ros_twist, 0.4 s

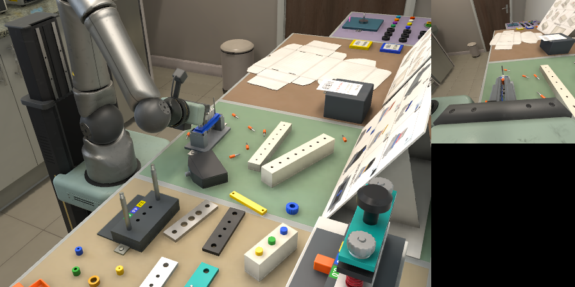R 310 96 105, 1 93 -38, 100 -1 -1, 6. Camera 824 -751 623, -42 73 -54, 88 46 -6

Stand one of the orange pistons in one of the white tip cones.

twist: {linear: {x: -0.001, y: 0.000, z: -0.030}, angular: {x: 0.00, y: 0.00, z: 0.00}}
gripper: {position: 0.000}
